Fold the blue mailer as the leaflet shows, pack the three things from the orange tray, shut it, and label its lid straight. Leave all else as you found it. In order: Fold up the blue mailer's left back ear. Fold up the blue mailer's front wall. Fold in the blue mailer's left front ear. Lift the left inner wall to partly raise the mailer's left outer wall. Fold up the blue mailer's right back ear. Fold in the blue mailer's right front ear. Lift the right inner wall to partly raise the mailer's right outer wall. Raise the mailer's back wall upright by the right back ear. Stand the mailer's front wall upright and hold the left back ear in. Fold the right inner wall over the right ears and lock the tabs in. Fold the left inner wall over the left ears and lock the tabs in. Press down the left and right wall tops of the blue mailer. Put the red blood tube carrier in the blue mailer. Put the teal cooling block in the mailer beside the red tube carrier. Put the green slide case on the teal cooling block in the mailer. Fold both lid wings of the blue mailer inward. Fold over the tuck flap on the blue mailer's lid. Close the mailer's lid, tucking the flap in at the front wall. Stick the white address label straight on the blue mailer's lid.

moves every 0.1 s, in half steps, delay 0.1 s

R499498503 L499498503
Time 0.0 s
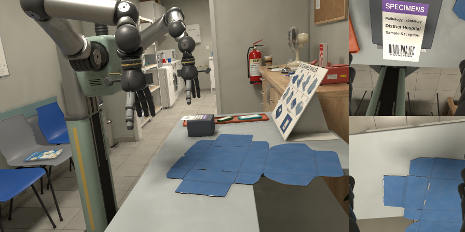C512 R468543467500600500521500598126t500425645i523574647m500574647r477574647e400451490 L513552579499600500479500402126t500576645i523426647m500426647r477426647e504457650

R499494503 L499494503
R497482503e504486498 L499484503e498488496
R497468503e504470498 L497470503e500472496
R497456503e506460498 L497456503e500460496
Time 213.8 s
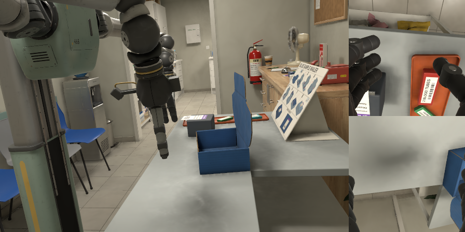C512 R490543417509596526502474596126t500425645i523573647m500574646r477574647e417455372 L489566611500600500518501598064t500542645i523461646m500460647r477461647e440465657

B501501500
B507506500
B518516500
B529525500
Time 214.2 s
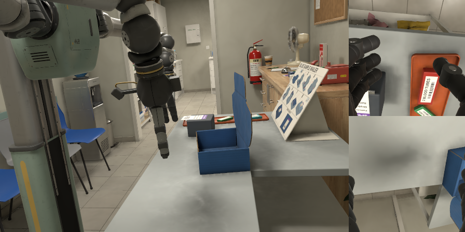C512 R490543417509596526502474596126t500425645i523573647m500574646r477574647e418455373 L489566612500600500517500598064t500542645i523461646m500460647r477461647e441465658

B535531500
B537532500
B532528499
B521518500
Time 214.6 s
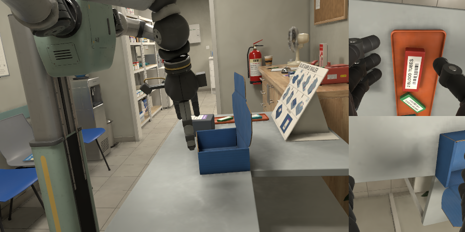C512 R508543428509596526502474597126t500425645i523573647m500574646r477574647e434455383 L506567622499600499517501598064t500542645i523461646m500460647r477461647e457465668

hold
hold
hold
hold
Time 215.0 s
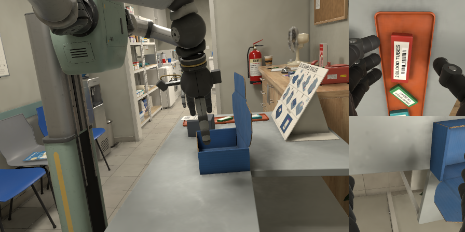C512 R513543432509596526502474597126t500425645i523573647m500574646r477574647e439456386 L512566626500600499517501598064t500542645i523461646m500460647r477461647e462466672

hold
hold
hold
hold
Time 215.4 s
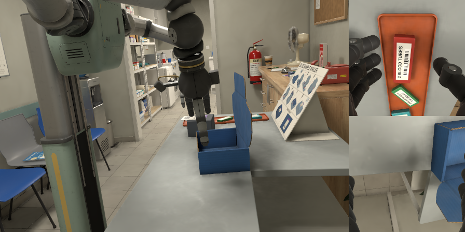C512 R513543431509596526502474596126t500425645i523573647m500574646r477574647e440455386 L512566625499600500518501598064t500542645i523461646m500460647r477461647e463465671

hold
hold
L522524495t500498500i500502500m500502500r500502500
L545550489500498500500t500495500i500505500m500505500r500505500
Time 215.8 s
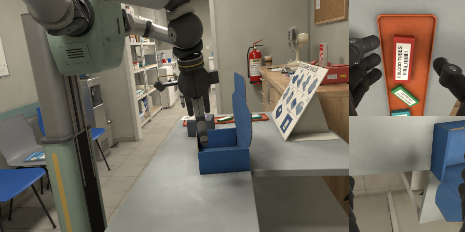C512 R512543431509596526502474596126t500425645i523573647m500574646r477574647e439455386 L511566625500600500518500598064t500542645i523461646m500460647r477461647e463465671

L551560487502498499500
L547558487t500499500i500501500m500501500r500501500
L527552493t500492499i500504499m500504499r500504499
L510546498t500499500i500501500m500502500r500502500
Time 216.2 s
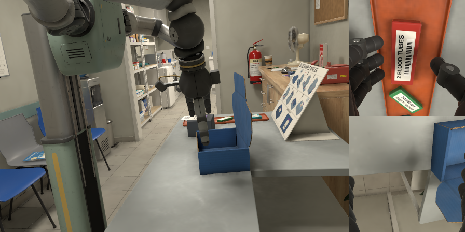C512 R513543431509596526502474596126t500425645i523573647m500574646r477574647e440455386 L522578623499600500516500599056t500538645i523464647m500464647r477464647e478466666

L500540500t500496500i500502500m500503500r500503500
L498534501t500501500m500500501r500500501
L498528501r500499500
L499522498m500499500r500499500
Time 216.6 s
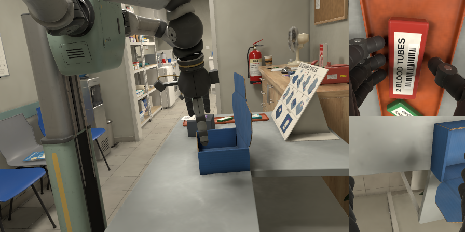C512 R512543431509596526502474596126t500425645i523573647m500574646r477574647e439455386 L523588623500600500516500599051t500535644i523466646m500467647r477467647e483468663

L498512501
Li500499501
Li500498501r500497501
Lm500497501r500496501
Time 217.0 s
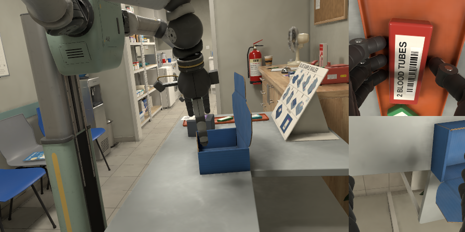C512 R512543431509596526502474596126t500425645i523573647m500574646r477574647e440455386 L523589622500600499517501599050t500536644i523467646m500468646r477468646e483469663

Lt500499501i500500501m500500501r500500501
L498504501t500496501i500504501m500504501r500504501
L497498499
Lt500495500i500505500m500505500r500505500
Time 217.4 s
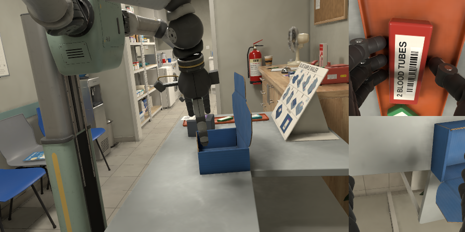C512 R512543431509596526502474596126t500425645i523573647m500574646r477574647e440455386 L523589622500600499517501599049t500535645i523468646m500469646r477469646e483469663

L499500503502498499500t500495500i500505500m500505500r500505500
Lt500495500i500505500m500505500r500505500
Lt500494500i500505500m500505500r500505500
Lt500500499i500501500m500500499r500500499
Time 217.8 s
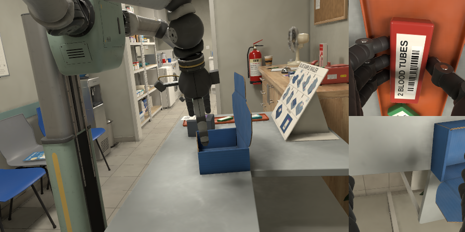C512 R513543431509596526502474596126t500425645i523573647m500574646r477574647e440455386 L524589622500600500516500599040t500531645i523473647m500473647r477473647e483469663

Lt500494498i500502499m500502499r500503499
Lt500489497i500504499m500505499r500505499
Lt500485496i500507499m500507499r500507499
L498496501
L498484501i500507498m500508498r500508498
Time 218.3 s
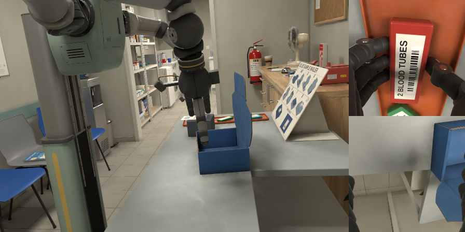C512 R513543431509596526502474596126t500425645i523573647m500574646r477574647e440455386 L524589622500600500516500599038t500529645i523474646m500474646r477474647e483469663

L497464499i500507498
L497438499
L497418499
L499410492
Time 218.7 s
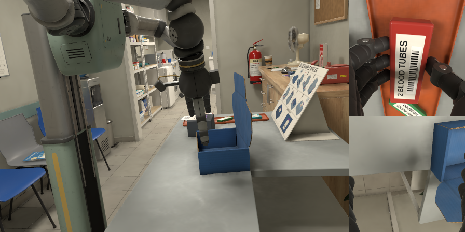C512 R513543431509596526502474596126t500425645i523573647m500574646r477574647e440455386 L523582622500600500516500599037t500529645i523474646m500474646r477474647e480467665

L500410480499500498500
L506428448498498496500
L509452414499498492500
L512476391498498490500
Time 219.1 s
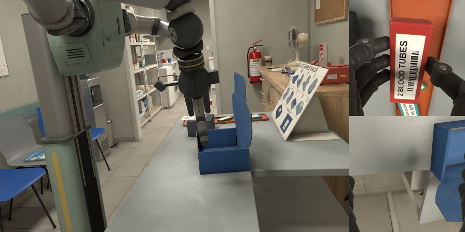C512 R512543431509596526502474596126t500425645i523573647m500574646r477574647e440455386 L524563616502600499515501599037t500529645i523474646m500474646r477474647e477463666

L512492380497496488500e588488446
L513498377495496489500e594490434
L512498380495496489500e593498426
L508500386497496493500e589502417
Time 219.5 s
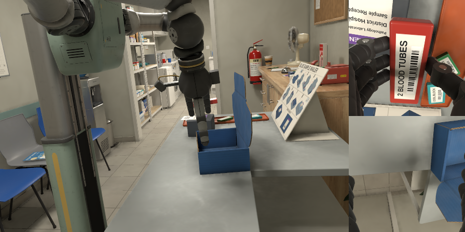C512 R513543431509596526502474596126t500425645i523573647m500574646r477574647e440455386 L527561591511599498513501599037t500529645i523474646m500474646r477474647e495461655

Re503494501 L506500387498498494500e585500408
L505500387498498496500e578500397
Re504508500 L504500392497496499500e563502397
L503498394e557504398
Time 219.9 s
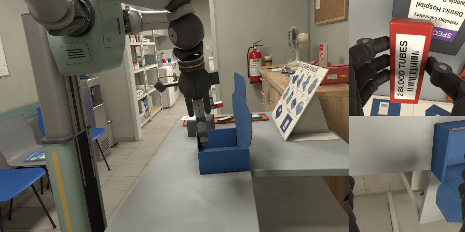C512 R513543431509596526502474596126t500425645i523573647m500574646r477574647e440455386 L529561566515599497511501599037t500529645i523474646m500474646r477474647e513461635

L500502398499498503500e549508395
L501500400500498504500e540506394
L501500404500498506500e530492392
L498500403501498508500e523484390
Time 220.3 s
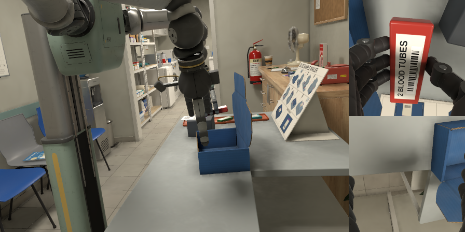C512 R513543431509596526502474596126t500425645i523573647m500574646r477574647e439456386 L530561543513599497508502600037t500529645i523474646m500474646r477474647e524462612

L500500407501498508500e515490396
L498500408501496508500e510504405
L497500406499496509500e502510406
L497504410499498509500e494506403
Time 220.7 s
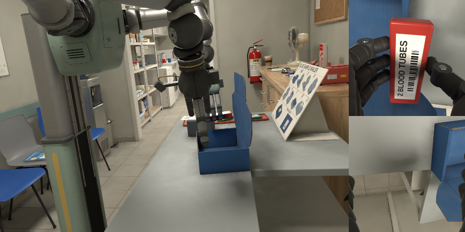C512 R513543431509596526502474596126t500425645i523573647m500574646r477574647e439455386 L530562521506600499506500600037t500529645i523474646m500474646r477474647e527460589

L497502415501498508500e489492403
L500496448e491484439
L497500484
hold
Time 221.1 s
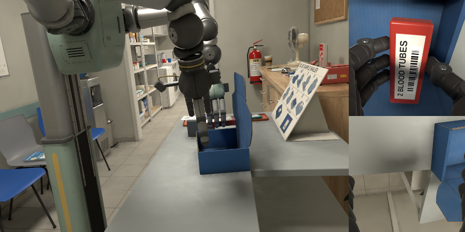C512 R513543431509596526502474596126t500425645i523573647m500574646r477574647e440455386 L530563504500600500504500600037t500529645i523474646m500474646r477474647e526459570

L499498507
hold
hold
L499498503
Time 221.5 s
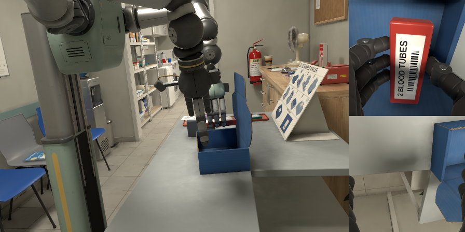C512 R513543431509596526502474596126t500425645i523573647m500574646r477574647e440455386 L530563504501600500504500600037t500529645i523474646m500474646r477474647e526459571

L500498504
hold
hold
L499498503501500502500
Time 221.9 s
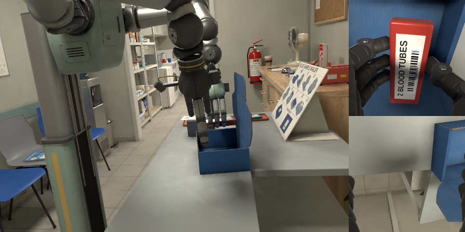C512 R513543431509596526502474596126t500425645i523573647m500574646r477574647e440455386 L530563504501600500504500600037t500529645i523474646m500474646r477474647e526459571

hold
L499518503
L503552503
L503574503
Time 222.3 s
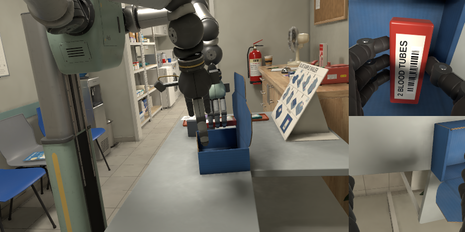C512 R513543431509596526502474596126t500425645i523573647m500574646r477574647e440455386 L530564504500600500504500600037t500529645i523474646m500474646r477474647e526460570

L501578502
L499574503
L497568503
L497554503e492532486
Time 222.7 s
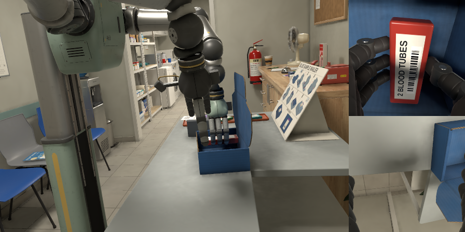C512 R513543431509596526502474596126t500425645i523573647m500574646r477574647e440455386 L531581504499600501504499600037t500529645i523474646m500474646r477474647e524471567

L497536503
L499520503
hold
hold
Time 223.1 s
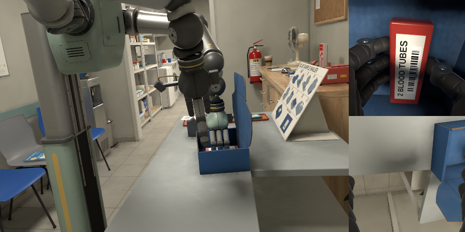C512 R513543431509596526502474596126t500425645i523573647m500574646r477574647e440455386 L531590504500600500504500600037t500529645i523475646m500475646r477475646e523476566

hold
Lt500490498i500505499m500505499r500505499
Lt500497500i500502500m500502500r500502500
Lt500501500i500499500m500499500r500499500
hold
Lt500501500i500499500m500499500r500499500
Li500498500m500498500r500498500
Lt500503500i500496500m500496500r500496500
Lt500506500i500492500m500492500r500491500
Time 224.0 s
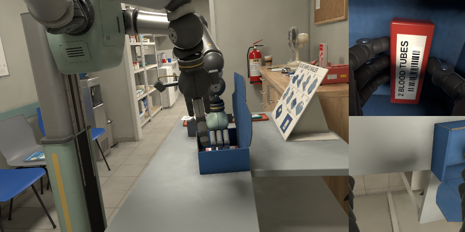C512 R513543431509596526502474596126t500425645i523573647m500574646r477574647e440455386 L531590504500600500504500600040t500531645i523473646m500473646r477473646e523476566

Lt500507500i500491501m500491501r500491501
Lt500507500i500491501m500491501r500491501
Lt500506500i500492501m500492501r500493501
Li500493501m500493501r500494501
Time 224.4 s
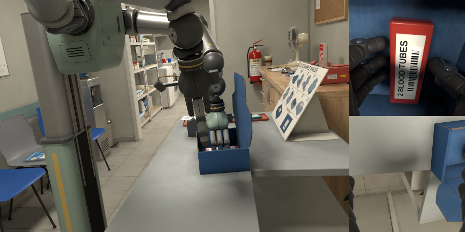C512 R513543431509596526502474596126t500425645i523573647m500574646r477574647e440455386 L531590504500600500504500600051t500536645i523467646m500467646r477467646e523476566

Li500494501r500495500
Lt500501500i500497501m500497501r500497500
L497496503t500497499i500500501m500501500r500501500
L495464504t500491499i500504500m500504500r500506500
